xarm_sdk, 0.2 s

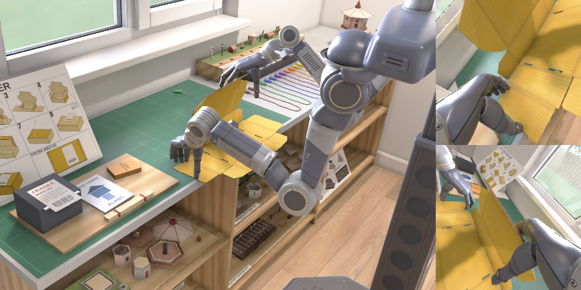R 533 -63 919, 8 17 -98, 72 67 17, 96, tips 15 -10 124, 21 105 125, 4 104 126, -13 105 122, -28 103 103. L 497 221 777, 1 0 -100, -89 46 -1, 77, tips 16 0 124, 21 -93 126, 5 -91 125, -12 -94 122, -27 -94 107. Base. Camera -292 1171 1572, 51 -70 -50, -78 -62 6
right.set_servo_cartesian([533.0, -62.6, 919.2, 170.1, -3.7, 133.9])
right.set_gripper_position(850)
right.move_thumb(15.2, -10.4, 123.6)
right.move_index(20.9, 104.5, 124.6)
right.move_middle(3.7, 104.4, 125.7)
right.move_ring(-12.9, 105.5, 121.6)
right.move_little(-27.6, 102.8, 103.1)
left.set_servo_cartesian([496.8, 220.9, 776.5, -179.6, 0.1, -117.4])
left.set_gripper_position(683)
left.move_thumb(15.7, 0.0, 124.4)
left.move_index(21.4, -92.8, 125.8)
left.move_middle(4.9, -91.5, 124.6)
left.move_ring(-12.3, -94.3, 121.7)
left.move_little(-27.2, -94.2, 107.3)
base.move(0.0, 0.0, 0.0)

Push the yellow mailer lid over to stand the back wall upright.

right.set_servo_cartesian([505.3, -85.7, 903.6, 168.8, -2.7, 143.0])
right.set_gripper_position(848)
right.move_thumb(15.2, -13.7, 122.6)
right.move_index(20.9, 108.0, 123.6)
right.move_middle(3.7, 107.9, 124.7)
right.move_ring(-12.8, 108.4, 120.6)
right.move_little(-28.1, 105.9, 101.0)
left.set_servo_cartesian([494.3, 220.9, 762.3, -180.1, -0.1, -117.4])
left.set_gripper_position(693)
left.move_thumb(15.2, -0.8, 124.7)
left.move_index(21.2, -93.8, 125.8)
left.move_middle(4.1, -93.7, 125.7)
left.move_ring(-12.3, -94.3, 121.5)
left.move_little(-27.5, -95.5, 106.4)
base.move(0.1, 0.1, 0.0)
